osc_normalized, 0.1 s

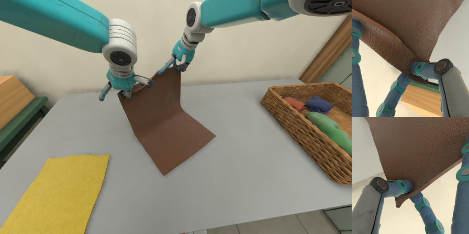R 689 -74 249, 46 29 -84, 71 45 54, 0, tips 0 -6 120, 84 0 118, 0 4 118, -75 0 122. L 567 136 228, 47 30 -83, -70 -44 -56, 0, tips 0 8 120, 76 0 122, 0 -5 118, -76 0 122. Base. Head -7 46. Camera 157 -10 491, 69 -8 -72, -12 -99 0

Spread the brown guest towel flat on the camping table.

[0.000, 0.000, 0.000, 0.000, 0.000, 0.000, 1.00, 0.000, 0.000, 0.000, 0.000, 0.000, 0.000, 0.000, 0.000, 0.000, 0.000, 0.000, 0.000, 0.005, 0.000, -0.001, 0.000, 0.000, 0.000, 1.00, 0.000, 0.000, 0.000, 0.000, 0.000, 0.000, 0.000, 0.000, 0.000, 0.000, 0.000, 0.000, 0.000, 0.000, 0.000, 0.000, 0.000]
